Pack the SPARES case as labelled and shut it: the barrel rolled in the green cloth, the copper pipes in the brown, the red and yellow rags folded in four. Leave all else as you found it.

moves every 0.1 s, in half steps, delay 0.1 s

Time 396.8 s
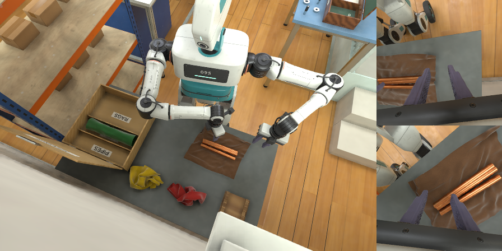C566 R524781360501600504540503408055e449710362 L582773343484599505591517463042e650710389

R490510527500466497500 L491518509499500491500
R490510527500466497500 L490522510501500492500
R488510528502466499500 L489524508501502492500
R489512530502466499500 L489524508501502492500
R489512530503468498500 L487524509501500492500
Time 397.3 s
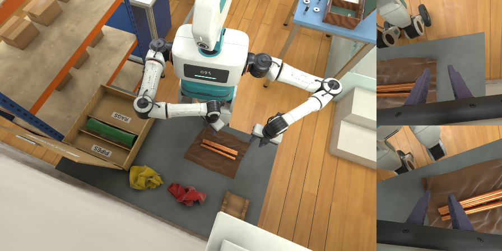C566 R521784367502600505568502426042e445712363 L579779345492600506592509462042e647712384

R490510527502468496500 L487524509500500493500
R489510525500466497500 L489522508500500493500
R488510528502466499500 L487522509500500493500
R488510528502466499500 L487524509501500492500
R489508525500468497500 L489522508501500492500
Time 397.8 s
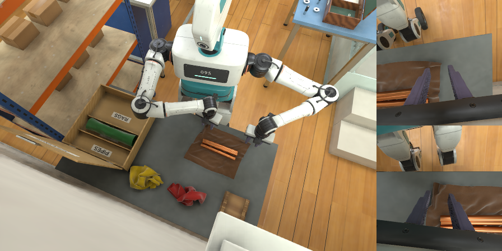C566 R518787375503600507587501452042e442714364 L576785348500600506592503462042e644715377

R494506516502480499500 L493512505
R499502506500494500500
hold
hold
R500512500498502501500 L501512502498500501500
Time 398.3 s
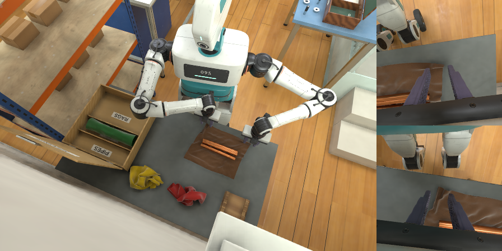C566 R517788378503600507593500463042e441715364 L575788348503600507593500462042e642717374

R502522499497502502500 L503522505496500501500
R502526499497500502500 L505526507496500501500
R502524499496500501500 L502524503497500502500
R500520500496502501500 L501518502
R500514500 L501512502498500501500
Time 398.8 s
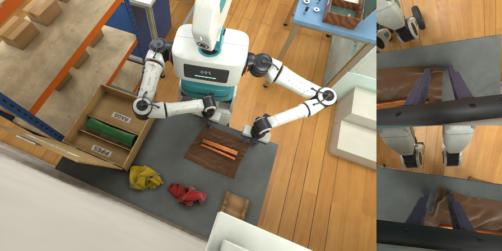C566 R518793377502600504592500462042e443717364 L576793349501600504593500462042e643718376

R500510500 L500510500
R500508500 L500510500
R500506500
L500502500
hold
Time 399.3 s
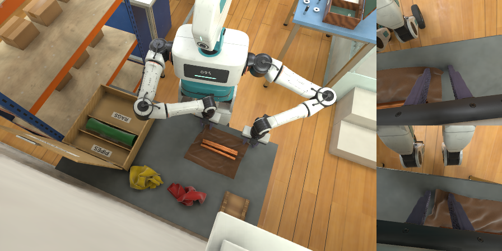C566 R518796377501600503592500461042e443718364 L576796349501600503593500462042e643718377

hold
L500502500
R500502500 L500504500
R500504500 L500504500
R500506500 L500506500
R500506500501500502495 L500506500500500500495
R502506499 L498504501
R503504498500500500490 L497504502502500499489
R503504498 L494504502
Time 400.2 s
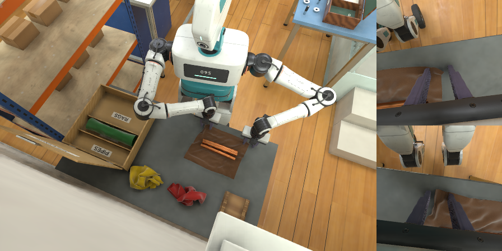C566 R518796377501600503592500461041e444718364 L575796350501600503593500462042e643718377

R503504498501500502494 L498504501499500498495
R504504499 L498504501
R504504499501500502495 L498506501500500500494
R503506498 L497506502
R503506498502500499495 L497504502500500497494
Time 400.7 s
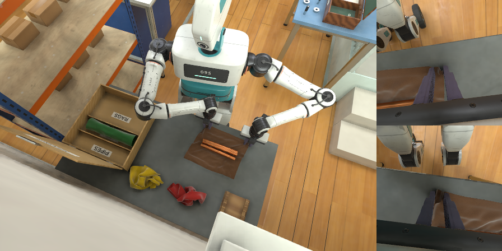C566 R519796377501600503592500461020e445718364 L574796350501600503592501462021e643719376

R503506498 L497506502
R503506498501500502492 L497506502500500500493
R506506498501500502492 L497506502500500500493
R503506500501500502495 L498504501
R502506499 L497504502
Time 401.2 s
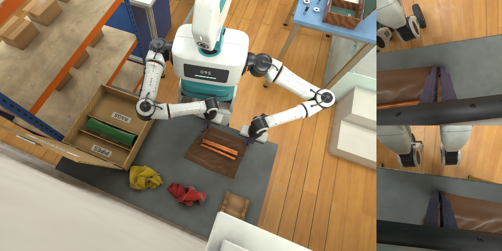C566 R520796376501600503592500461005e446718363 L573796351501600503592500462008e642719375

R503506498 L497506502
hold
hold
R500504500 L500504500
R500506500
hold
L500506500
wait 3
R500496503500498500500 L499498506501500502500
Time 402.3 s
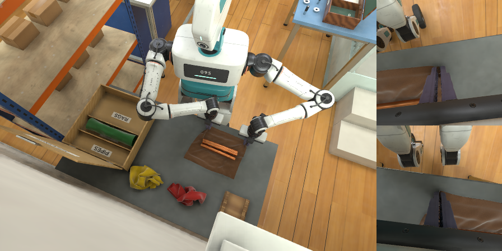C566 R521796376501600503592501461003e446718363 L572796351502600503592500462008e642720374

R500486503500498497500 L500490510
R497476500 L501482504
R494472495500500500500 L496476498
R493470490 L494476492
R492470489 L492476489
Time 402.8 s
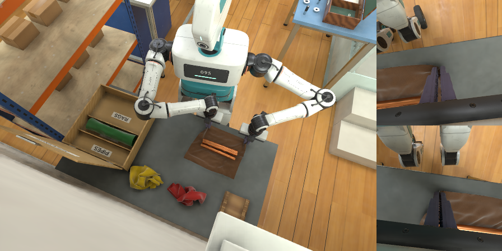C566 R520791375502600503593500462003e445716363 L572792351501600503592500462007e642718375

R490472485 L491476487
R490476483 L492478486
R489478481 L491480484
R488480479 L490484483
R487482478 L489488481
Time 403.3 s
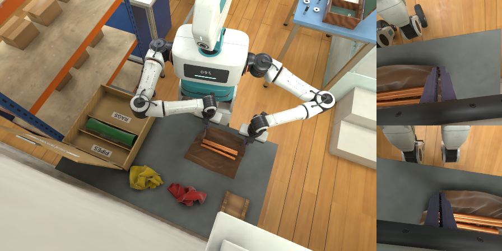C566 R517783371502600503593500462003e441712364 L570785348501600503592500462007e640718371

R487486478 L489488481502500499500
R485488476504500499500 L491490480506500498500
R487490475509500496500 L489492481509500496500
R487494475511500495500 L489496481511500495500
R485498476512500496500 L488498479511500495500
